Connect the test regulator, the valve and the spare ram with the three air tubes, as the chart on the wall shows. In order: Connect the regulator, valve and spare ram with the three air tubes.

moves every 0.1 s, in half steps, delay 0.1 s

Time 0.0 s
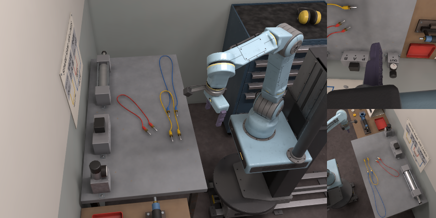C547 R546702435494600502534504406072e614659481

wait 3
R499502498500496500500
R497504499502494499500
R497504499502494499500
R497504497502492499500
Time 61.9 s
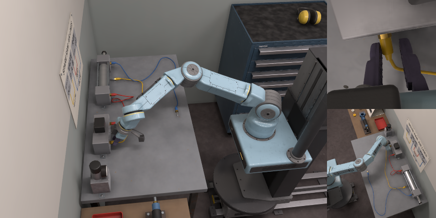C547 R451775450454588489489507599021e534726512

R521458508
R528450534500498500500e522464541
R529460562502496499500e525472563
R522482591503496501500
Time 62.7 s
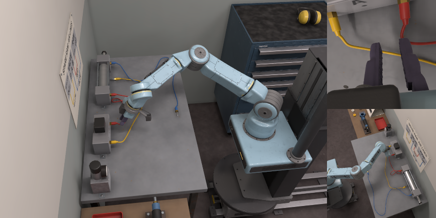C547 R458766478453588489486505599021e546718538

R509506612501496502500e538508573
R510504609500496500500e540508568
R510504609502496499500e538510562
R508506610503496501500e539512559
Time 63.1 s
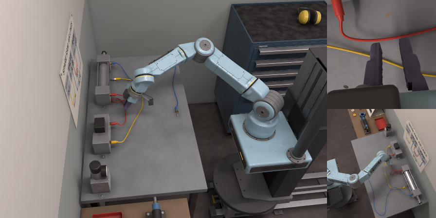C547 R460767499453588488483504598021e553720550

R508506610501496502500e539514555
R509506612500496500500e539514551
R509504612502496499500e538518547
R509504612503496501500e536518543
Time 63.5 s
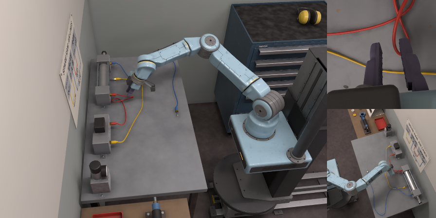C547 R462769523453587487480503598021e561723562

R511506611503498501500e532518538
R509506612503498501500e530518533
R509506607503496501500e525518528
R510506603e519520524
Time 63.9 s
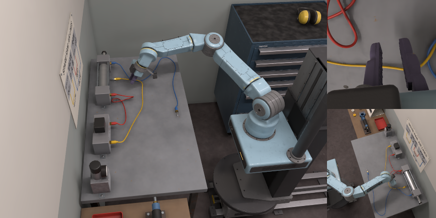C547 R464770550453587488477501597021e570728572

R507504593500498500500
R506504578501498502500
R507504560503498501500
R504500533
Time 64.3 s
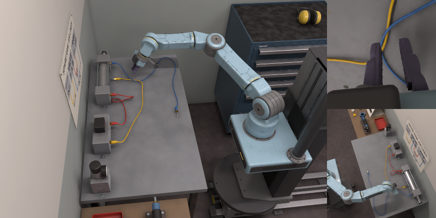C547 R466771569453587487475500597021e572731575

R500500511500500500500
hold
hold
R477506492502502499500
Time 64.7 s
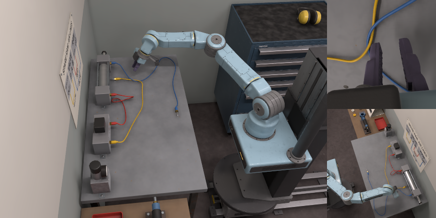C547 R466771572453587487475500597021e572731575

R453512488503506501500
R433520481504510500500
R427522482504512500500e426528440
R430528478503508501500e428536440
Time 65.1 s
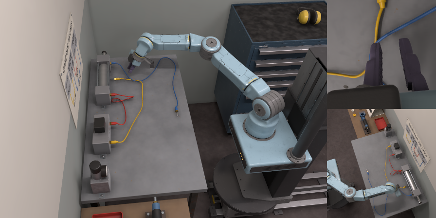C547 R455773570452587492480498598021e559735565

R443534485503504501500e441536445
R465536494
R481536495500502500500
R494530501
